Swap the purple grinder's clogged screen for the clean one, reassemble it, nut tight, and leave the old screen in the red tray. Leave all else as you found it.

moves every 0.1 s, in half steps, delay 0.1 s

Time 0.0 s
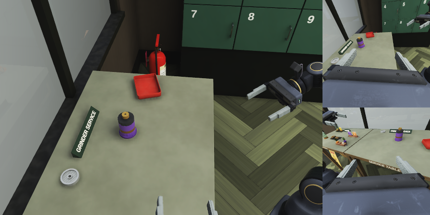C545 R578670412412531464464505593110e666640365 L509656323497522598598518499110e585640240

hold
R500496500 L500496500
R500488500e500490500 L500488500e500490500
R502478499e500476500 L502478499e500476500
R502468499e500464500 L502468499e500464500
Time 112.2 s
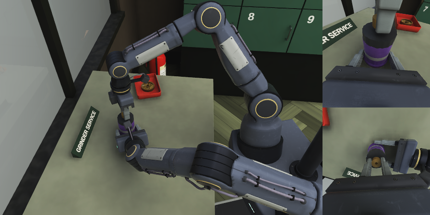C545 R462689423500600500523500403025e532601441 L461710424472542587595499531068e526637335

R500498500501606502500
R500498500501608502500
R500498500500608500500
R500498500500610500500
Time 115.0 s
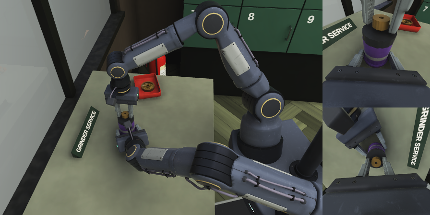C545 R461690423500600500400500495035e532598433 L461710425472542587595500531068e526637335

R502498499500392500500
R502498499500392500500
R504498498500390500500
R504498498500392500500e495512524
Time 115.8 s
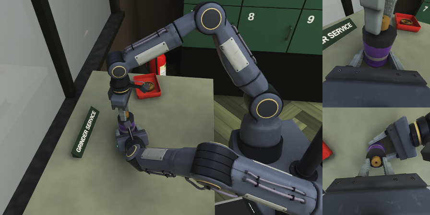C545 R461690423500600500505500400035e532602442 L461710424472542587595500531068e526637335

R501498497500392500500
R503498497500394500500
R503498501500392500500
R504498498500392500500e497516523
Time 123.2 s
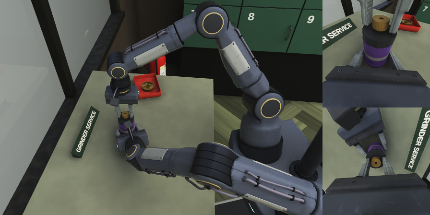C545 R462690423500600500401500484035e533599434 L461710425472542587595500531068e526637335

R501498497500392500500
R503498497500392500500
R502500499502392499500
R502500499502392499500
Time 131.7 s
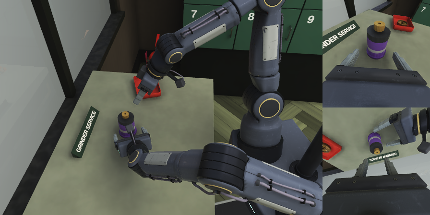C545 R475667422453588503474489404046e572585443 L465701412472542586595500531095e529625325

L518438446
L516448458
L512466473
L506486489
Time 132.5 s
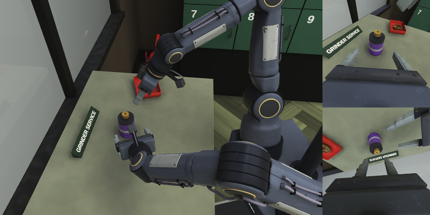C545 R475667422453588503474489404046e572585443 L468690403473542586595500531095e535616318

hold
hold
hold
hold
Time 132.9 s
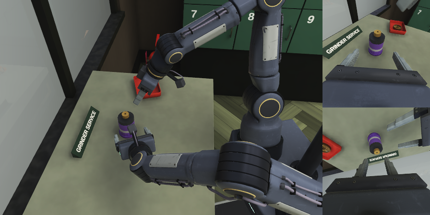C545 R475667422453588503474489404046e572585443 L468690403473542586595500531095e535616318

done
